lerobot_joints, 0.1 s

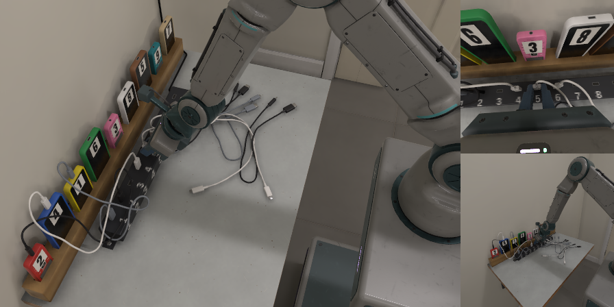R joints 8 44 8 115 11 -15 -16, 648 -6 53, 60 1 -80, 2 -100 0, 15. Torso joints 523. Base. Camera 281 528 891, 18 -55 -81, -95 -31 -1
{"j1.pos": 8.1, "j2.pos": 43.8, "j3.pos": 8.5, "j4.pos": 114.5, "j5.pos": 10.9, "j6.pos": -14.9, "j7.pos": -16.4, "grip.pos": 14, "t1.pos": 522.7, "forward.pos": 0.0, "left.pos": 0.0, "turn_left.pos": 0.0}

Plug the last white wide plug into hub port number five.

{"j1.pos": 7.9, "j2.pos": 43.7, "j3.pos": 8.1, "j4.pos": 114.3, "j5.pos": 11.1, "j6.pos": -14.2, "j7.pos": -16.5, "grip.pos": 0, "t1.pos": 522.9, "forward.pos": -0.1, "left.pos": 0.0, "turn_left.pos": 0.0}
